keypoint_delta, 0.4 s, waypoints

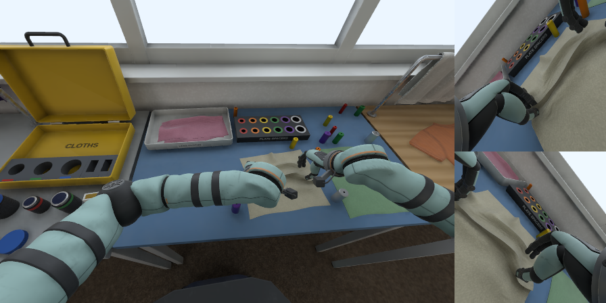R 262 460 284, 0 100 0, -16 0 99, 31, tips 13 17 105, 18 61 105, 3 61 105. L 87 481 252, 0 100 0, 6 0 -100, 0, tips 13 -35 103, 18 -47 104, 4 -47 104. Base. Head -8 38. Camera 493, 3 79 61, 100 -3 0

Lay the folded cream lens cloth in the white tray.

R493513500499500500499500500t500500500i500499500m500500500 L500500500t500497499i500503499m500499500 B500500500 E499500
